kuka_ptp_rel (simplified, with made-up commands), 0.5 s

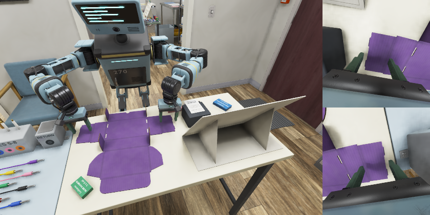R joints 122 42 -89 87 93 -88 45, 582 -235 33, 1 8 -100, 1 -100 -8, 70. L joints 129 37 -99 86 -81 84 -133, 582 211 32, -1 -6 -100, 0 -100 6, 70. Torso joints 343. Base. Camera 1202 92 618, -77 10 -62, 15 99 -2

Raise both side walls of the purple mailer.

R: PTP_REL {A1 -1.76, A2 -1.16, A3 -0.33, A4 -0.20, A5 -1.35, A6 1.42, A7 0.93}
L: PTP_REL {A1 -1.75, A2 -1.23, A3 -0.33, A4 -0.44, A5 -1.16, A6 -1.58, A7 0.79}
